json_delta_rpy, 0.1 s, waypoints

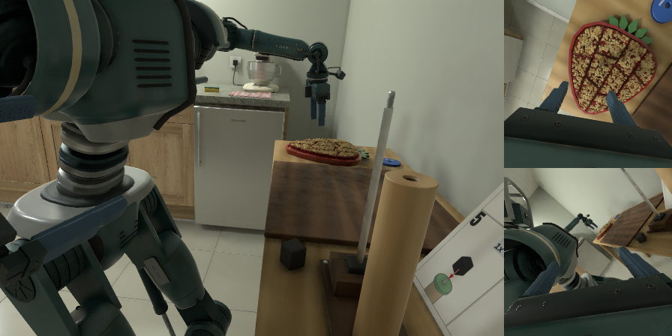R 181 -291 221, 17 98 0, 79 -14 -60, 110. L 333 594 111, 10 11 -99, 39 -92 -6, 71. Base. Camera 397 -499 314, -23 91 -34, 96 26 5

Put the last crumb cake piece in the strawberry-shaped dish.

{"right": {"position": {"x": 0.9, "y": 0.2, "z": 0.1}}, "left": {"position": {"x": 1.2, "y": -36.6, "z": 17.6}, "rotation": {"roll": 6.0, "pitch": -5.4, "yaw": -0.8}, "grip": 1.00}, "base": {"forward": -0.1, "left": -0.4, "turn_left": 0.0}}
